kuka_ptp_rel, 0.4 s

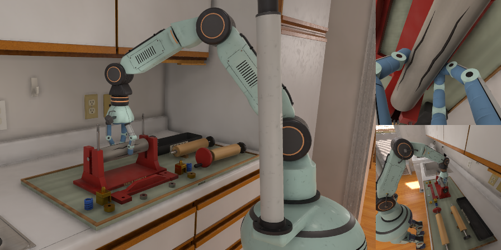R joints -23 26 89 -3 59 23, 485 203 112, 0 0 -100, 100 1 0, 27, tips 0 -52 146, 5 5 146, -5 5 146. Torso joints 292. Base. Camera -379 868 426, 63 -75 -21, -76 -65 4

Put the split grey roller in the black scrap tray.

PTP_REL {A1 -0.17, A2 -1.73, A3 -2.60, A4 0.09, A5 4.33, A6 -0.05}
GRIP(42.4)
